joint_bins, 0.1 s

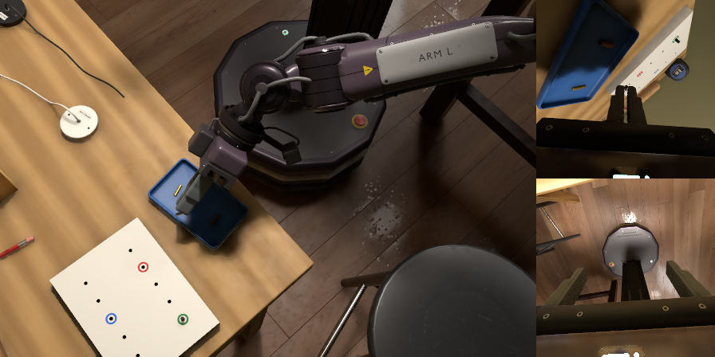R joints 152 7 -116 124 -38 42 -148, 307 24 310, 0 0 -100, 0 -100 0, 110. L joints 11 66 -47 108 5 -45 23, 544 343 62, 77 16 -62, 38 66 65, 4. Torso joints 787. Camera 631 600 791, -26 -28 -92, -82 57 6

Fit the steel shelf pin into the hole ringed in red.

128 128 128 128 128 128 128 255 140 125 121 123 122 122 96 0 128
